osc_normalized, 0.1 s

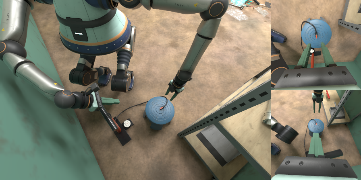R 363 208 550, -37 60 -71, 85 53 1, 0. L 190 484 353, 12 -12 -99, 70 71 0, 36. Camera 566 363 1117, -44 -12 -89, -21 98 -3

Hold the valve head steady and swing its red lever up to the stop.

[0.000, 0.000, 0.000, 0.000, 0.000, 0.000, 1.00, -0.002, -0.005, -0.141, -0.003, -0.005, -0.023, 0.09]
